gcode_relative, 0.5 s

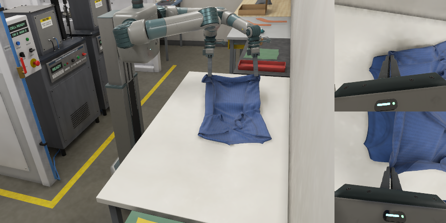R 434 151 938, 3 -22 -98, 16 -96 22, 4. L 714 197 939, 14 -19 -97, 16 -96 21, 5. Base. Camera 806 -1620 1687, -31 82 -49, 94 32 -7

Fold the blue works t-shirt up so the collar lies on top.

T1 G91 G1 X-4.7 Y27.4 Z-44.2 A-0.8 B-0.3 C-0.1 S0.0
T2 G91 G1 X-4.3 Y27.5 Z-44.8 A-1.1 B-0.2 C-0.1 S3.2
